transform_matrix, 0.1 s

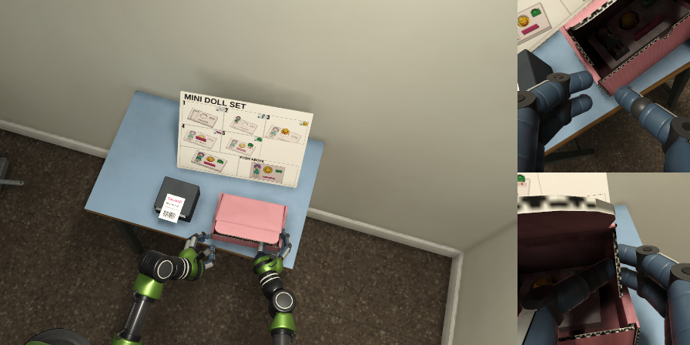R 608 -90 897, 97 -2 -22, -2 -100 1, 0, tips 0 3 140, 12 16 145, -12 17 145. L 508 107 926, 76 -17 -62, -49 -78 -38, 19, tips 0 19 145, 12 -18 146, -12 -17 146. Base. Camera 133 -53 2477, 38 4 -92, 26 -96 6
right matrix: 0.223 -0.022 0.975 0.608 0.003 -1.000 -0.023 -0.090 0.975 0.008 -0.223 0.897; gripper: 0.000; thumb: 0.000 0.003 0.140; index: 0.012 0.016 0.145; middle: -0.012 0.017 0.145
left matrix: 0.420 -0.494 0.761 0.508 -0.601 -0.780 -0.174 0.107 0.680 -0.385 -0.625 0.926; gripper: 0.019; thumb: 0.000 0.019 0.145; index: 0.012 -0.018 0.146; middle: -0.012 -0.017 0.146
base: 0.000 0.000 0.000

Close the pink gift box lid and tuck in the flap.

right matrix: 0.225 -0.020 0.974 0.608 0.002 -1.000 -0.021 -0.090 0.974 0.007 -0.224 0.896; thumb: 0.000 0.017 0.130; index: 0.012 -0.002 0.138; middle: -0.012 0.000 0.138
left matrix: 0.259 -0.558 0.789 0.489 -0.832 -0.544 -0.111 0.054 0.491 -0.627 -0.604 0.953; gripper: 0.020; index: 0.012 -0.019 0.146; middle: -0.012 -0.018 0.147
